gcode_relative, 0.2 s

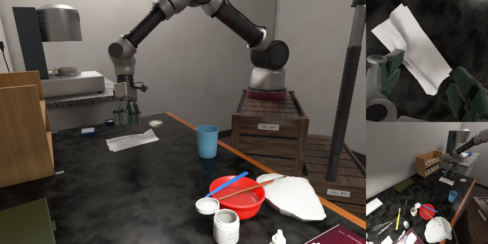R 765 336 79, -17 35 -92, 7 94 34, 80. Camera 286 1145 376, 29 -90 -31, -96 -30 -3

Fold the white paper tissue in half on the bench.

G91 G1 X-6.9 Y5.4 Z3.3 A-8.1 B-1.7 C-13.0 S92.3
